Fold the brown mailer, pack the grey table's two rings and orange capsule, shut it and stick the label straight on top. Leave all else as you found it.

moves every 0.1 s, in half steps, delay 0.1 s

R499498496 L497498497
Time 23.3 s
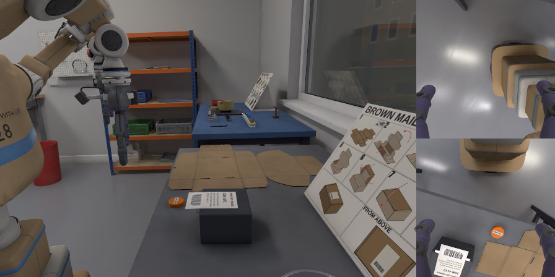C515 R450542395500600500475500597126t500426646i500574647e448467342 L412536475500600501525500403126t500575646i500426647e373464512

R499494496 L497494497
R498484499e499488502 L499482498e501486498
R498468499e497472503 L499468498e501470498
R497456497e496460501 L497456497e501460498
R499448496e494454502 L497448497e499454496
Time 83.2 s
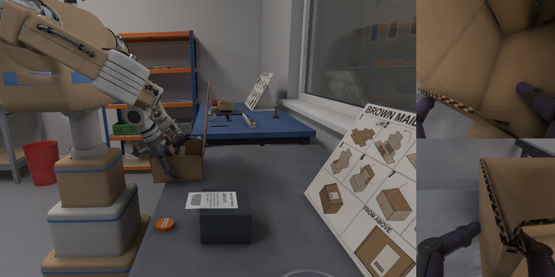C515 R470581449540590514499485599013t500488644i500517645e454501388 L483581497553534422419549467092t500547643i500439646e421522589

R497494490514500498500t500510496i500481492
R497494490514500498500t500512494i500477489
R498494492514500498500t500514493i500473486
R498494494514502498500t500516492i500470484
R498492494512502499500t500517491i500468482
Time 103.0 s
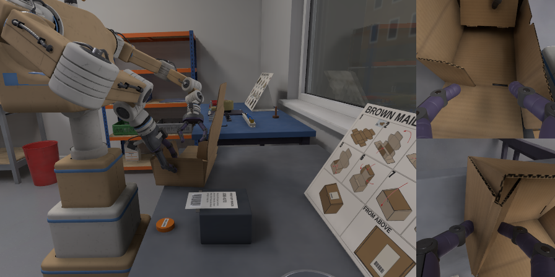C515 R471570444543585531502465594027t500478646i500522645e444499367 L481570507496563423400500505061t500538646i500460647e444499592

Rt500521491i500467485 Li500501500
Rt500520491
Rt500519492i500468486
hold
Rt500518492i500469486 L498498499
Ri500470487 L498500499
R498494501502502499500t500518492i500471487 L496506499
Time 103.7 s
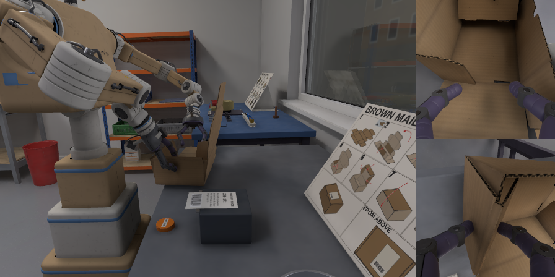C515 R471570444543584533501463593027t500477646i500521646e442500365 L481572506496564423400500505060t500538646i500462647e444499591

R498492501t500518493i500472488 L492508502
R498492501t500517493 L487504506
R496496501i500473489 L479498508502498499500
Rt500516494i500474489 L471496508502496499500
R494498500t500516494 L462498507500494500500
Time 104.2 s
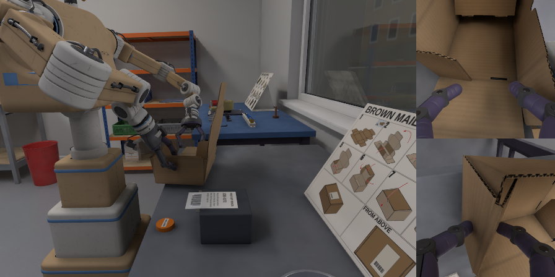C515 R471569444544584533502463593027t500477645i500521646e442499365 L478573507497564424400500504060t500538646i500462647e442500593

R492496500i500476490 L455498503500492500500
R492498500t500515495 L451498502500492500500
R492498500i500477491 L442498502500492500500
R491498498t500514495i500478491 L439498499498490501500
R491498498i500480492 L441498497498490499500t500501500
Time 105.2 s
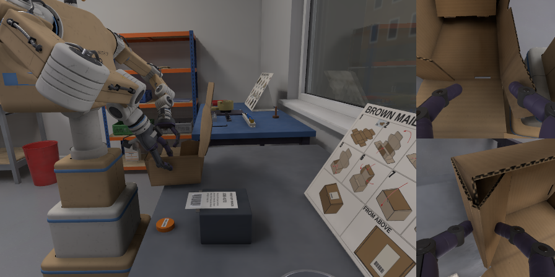C515 R467569444544584533501463593025t500477645i500518645e442500364 L451573507510565424401500488060t500538646i500462647e423503606

Ri500488496 L455498488500492500500t500501500
Rt500511497i500489497 L466498491500494500500
Rt500510497i500491498 L482498495
Rt500509497i500492498
Rt500508497i500493498
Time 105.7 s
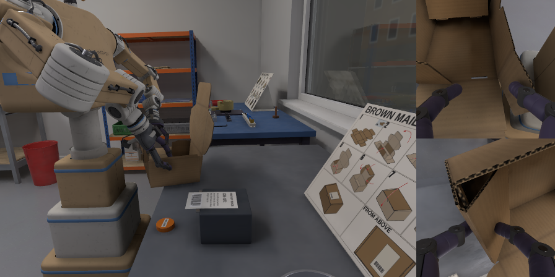C515 R467569444544584533501463593024t500478645i500519645e442500364 L442573505514565425402500481060t500538646i500462647e418504607

Ri500494498
Rt500507498i500495499
Rt500506498i500496499
Rt500505498i500497499 Lt500502500
Rt500504498i500497499
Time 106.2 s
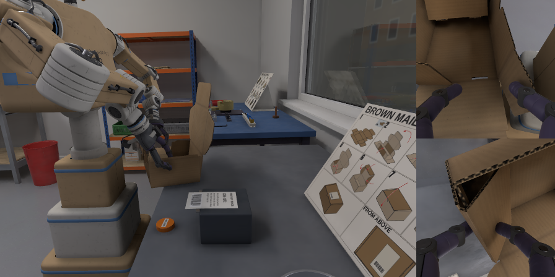C515 R467569444544584533502463593025t500478645i500520645e442500364 L442573505514565425402500481060t500538646i500462647e418504607

Rt500503499i500498500
Ri500498500
Rt500502499i500499500
Rt500501500i500499500 L498498499t500499500
hold
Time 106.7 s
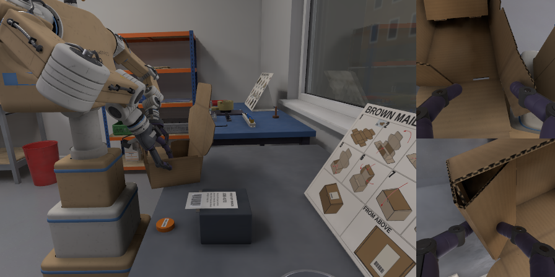C515 R467569444544584533502463593027t500478645i500522646e442500364 L442573505514565425402500481062t500540646i500462647e418504607

Rt500501500i500500499
Rt500499500i500501500
hold
hold
Rt500499500i500501500
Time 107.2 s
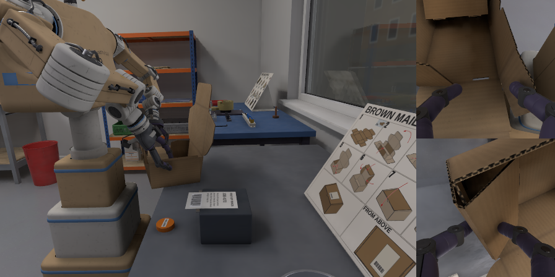C515 R467569444544584533502463593030t500477645i500523646e442500364 L442573505514565425402500481061t500539646i500462647e418504607

Rt500499501
Rt500498501i500501501 L503478495500490500500
L510450491500476500500
L522444483500466500500
L536454475500464500500
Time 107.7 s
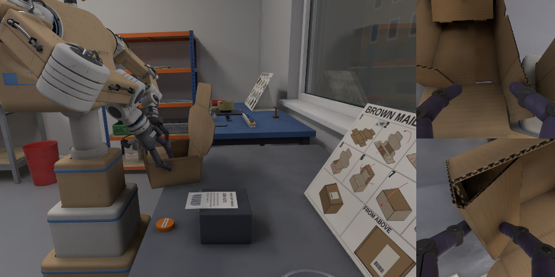C515 R467569444544584533502463593034t500475646i500525647e442500364 L443569504520565426404500473061t500539646i500462647e417503608

L549468467502466501500
L560476462504464501500
L559492460504468501500
L553510461504472501500e541540442
L551524462502476501500
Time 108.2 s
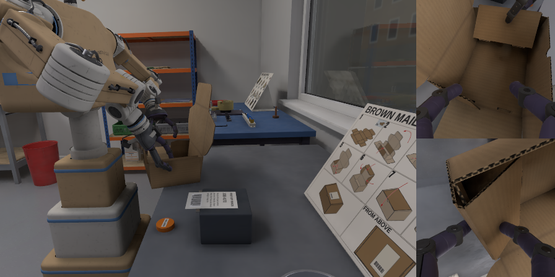C515 R467569444544584533502463593034t500474646i500526647e442500364 L457562496541567438417500445061t500539646i500462647e424512599

L550532464502478501500
Ri500499499 L541526477502484499500
L531516493
Ri500498499 L527506500500502500500
L527500498500506500500
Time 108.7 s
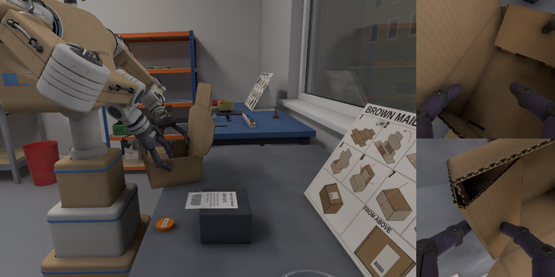C515 R467569444544584533502462593035t500474646i500526647e442500365 L470568489550568447427500432061t500539646i500462647e430519587

L530498495500508500500
L533498492500512500500
L536498489500512500500
L534496488500512500500
Ri500497500 L528496490500510500500
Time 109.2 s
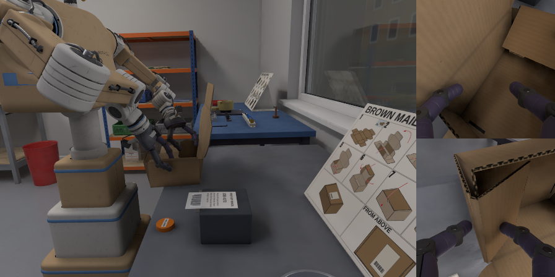C515 R467569444544584533502463593035t500474646i500526646e442500365 L479569487546568443422500438060t500539646i500463647e436516585

L521496492500508500500
L511498495i500499500
Le512492497
hold
hold
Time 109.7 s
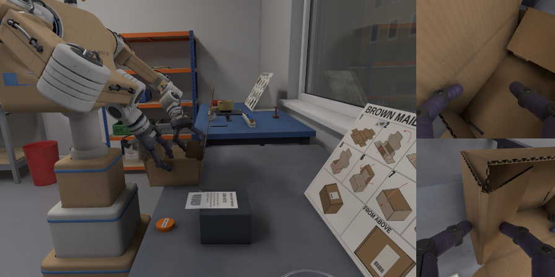C515 R467569444544584533502462593034t500474646i500525647e442500365 L484569485542568440418500443060t500539646i500462647e440514583

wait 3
L496498501
hold
hold
L477476519500514500500
L452454537500526500500
L439454549499528504500
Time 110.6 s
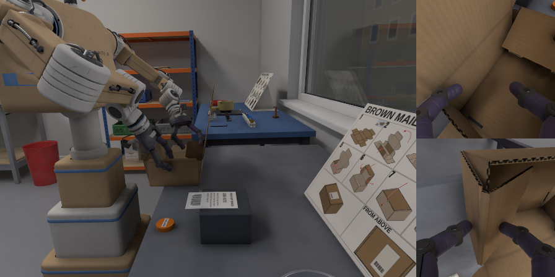C515 R467569444544584533502462593034t500474646i500525647e442500365 L480566488538568438415500448060t500539646i500462647e439512585

L432464553496526509500
L427476557494522514500
L422488560495520518500
L426506561494518521500
L434522559492516523500
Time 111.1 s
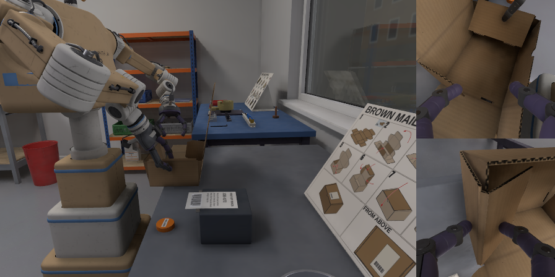C515 R467569444544584533502462593034t500474646i500525647e442500364 L461560503517569429406489467060t500539646i500462647e431501602

L453542545494512523500
Ri500499500 L475560528497508518500
L496568509497502511500
L510568497500498506500e515532473
L510554493e515526475
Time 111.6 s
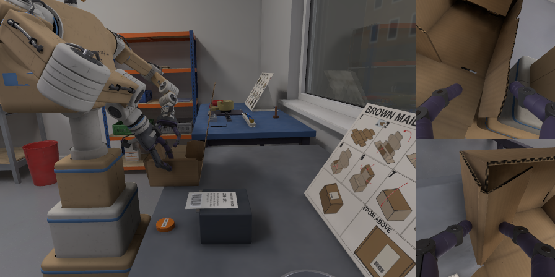C515 R467569444544584533502463593034t500474646i500525647e442500365 L453574511502566425407473474060t500539646i500462647e424501606

L509534495e509516483
L506528498e506516486
L506526500e505514488
Ri500499499 L502514499e504508493
hold
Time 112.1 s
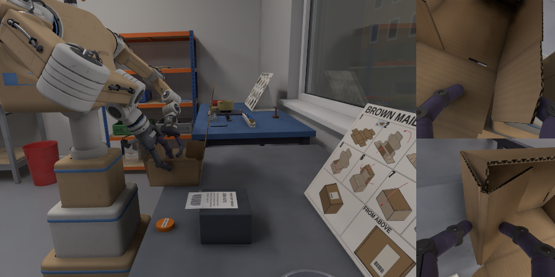C515 R467569444544584533502463593034t500474646i500525647e442500364 L456583510502567425408473473058t500539646i500465646e427506601

L496504499501500502500
Li500496501
Li500495501
Ri500499500 Lt500490500
Lt500484501
Lt500484501
Lt500486501
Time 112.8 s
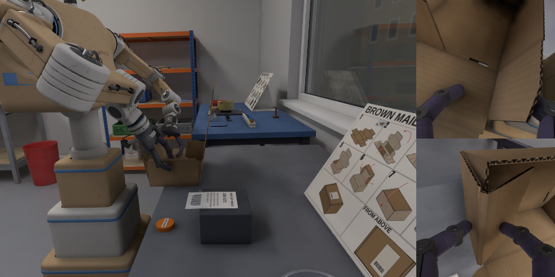C515 R467569444544584533502463593034t500474646i500525646e442500365 L456583510502567425407473473050t500531646i500465646e427507601

Lt500485500
Lt500484498
Lt500481495
Ri500498501 Lt500481492
Lt500487493
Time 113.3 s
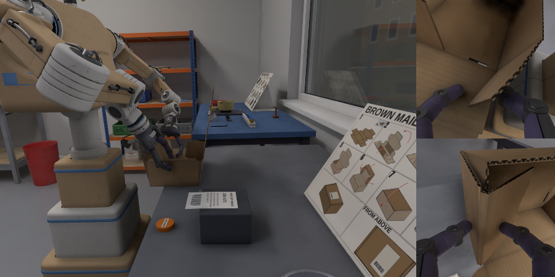C515 R467569444544584533502463593034t500474646i500525646e442500365 L456583510502567425407473473029t500510647i500464646e427507601

hold
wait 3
Ri500499499
hold
hold
R499510504492502500500
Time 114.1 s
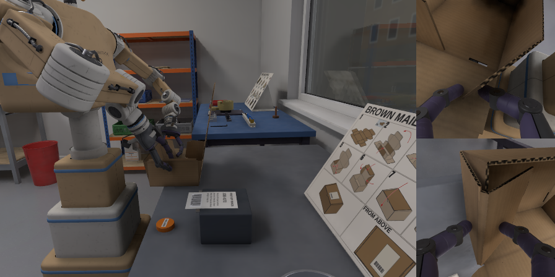C515 R467569444544584533502463593034t500474646i500525647e442500364 L456583510502567425407473473018t500499641i500464646e427507601

R501520510482502503500
R503524512480502504500
R504524507480504502500
R501526504482502501500t500502499
R500526500484502503500t500503499i500492499
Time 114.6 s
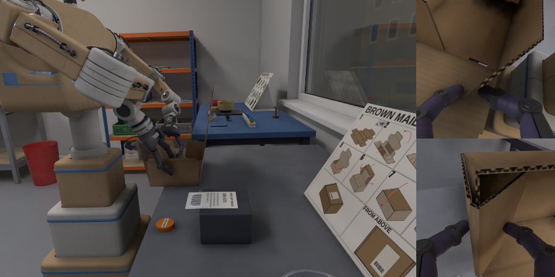C515 R468574446543588521504475597043t500471647i500531647e450501378 L456583510502567425407473473018t500498640i500464646e427507601

R498520499t500505499i500489499 Lt500521507
R497514497494500502500i500485499 Lt500525509
Rt500506499i500483499 Lt500527508
Rt500507499i500481499 Lt500524503
Ri500480498 Lt500505500
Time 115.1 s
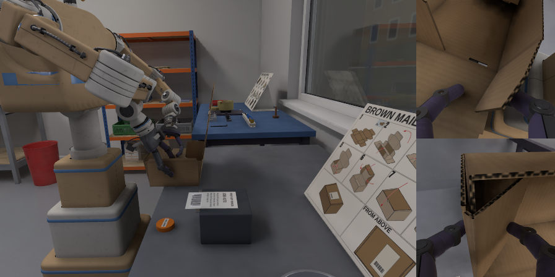C515 R468575447543589517505479598047t500471646i500534647e452502384 L456583510502566425407473473045t500526650i500465646e427507601

Rt500508498i500478497 L496500501t500502496i500505501
Rt500509498i500477496 L499480511499502498500t500506496i500498501
Ri500475496 L500462521497506490500i500497501
Rt500510498i500474495 L496462537494510479500
Ri500472495 L489476549492510471500t500502500i500498500
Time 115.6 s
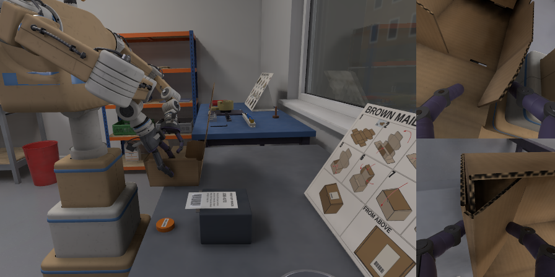C515 R468575447543589517504479598046t500471646i500534647e452502384 L456579514504565424405478476058t500538646i500463647e425504603

Rt500511498i500471494 L481488547492510467500
Rt500512498i500469494 L472494539492512467500
Ri500468493 L464498527492512467500
Rt500513497i500467492 L456502515492510467500
Rt500514497i500466491 L442506494495510470500
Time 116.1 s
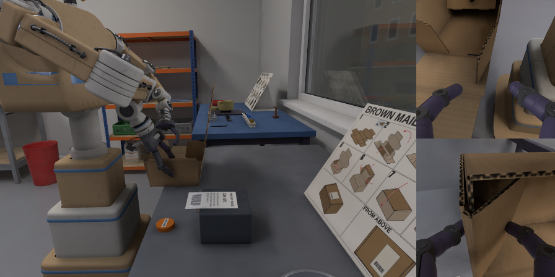C515 R468575447543589517504479598045t500471647i500532648e452502384 L450577524514557419401506487060t500539646i500462647e414498612

Rt500515496i500465490 L434506474497508476500
Rt500516496i500464489 L464502454
Ri500463488 L499496446502500499500
Rt500517495i500462487 L531490456506498505500
Rt500518495i500461486 L545486468507498504500e537508485
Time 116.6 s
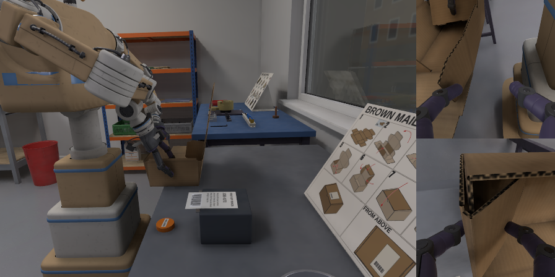C515 R468575447543589517504479598045t500471647i500532648e452502384 L442578515518554418402519492060t500539646i500462647e410501611

Ri500460486 L545484470507498504500
Rt500519495i500459485 L541486463507498502500
Ri500458484 L530488452507500502500i500498500
Rt500520494i500457483 L518492449509500502500
Ri500457482 L509494466i500497500
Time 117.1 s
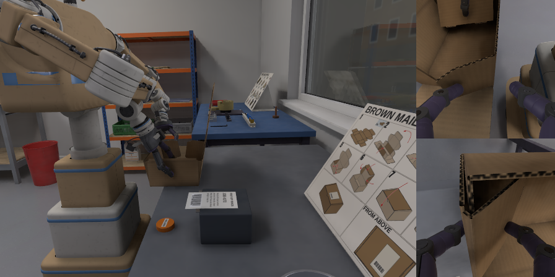C515 R468575447543589517504479598044t500471647i500532648e452502384 L453575506517560422402517491059t500539646i500463646e419505606

Rt500521494
Ri500456481 L499496496
Rt500522494
Rt500523493
hold
Rt500524493 L499498496
Rt500524492 L498498494
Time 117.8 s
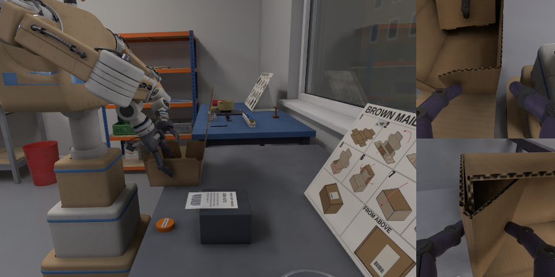C515 R468575447543589517504479598044t500471647i500532648e453502384 L453575503517561423402517491061t500539646i500462646e422507603

Rt500525492
hold
Rt500526492 L499498498
Rt500526491 Li500500501
L498498486502500501500
Rt500527491 L496498466504500501500
L492498450507500502500
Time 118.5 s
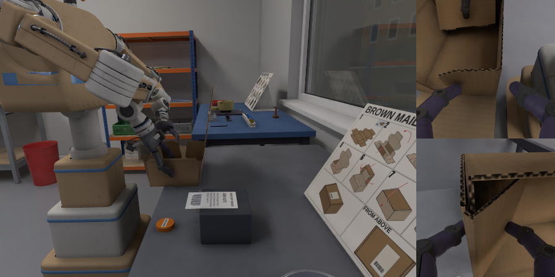C515 R468575447543589517504479598044t500472646i500532648e452502384 L453575502517562423402516491061t500539646i500461647e422508603

Rt500528490 L484498446509500502500
L476500453509502502500
L467504458507502502500i500501500
Rt500528490 L465504465507500502500e511518474
L465504475506500500500i500502499e508514479
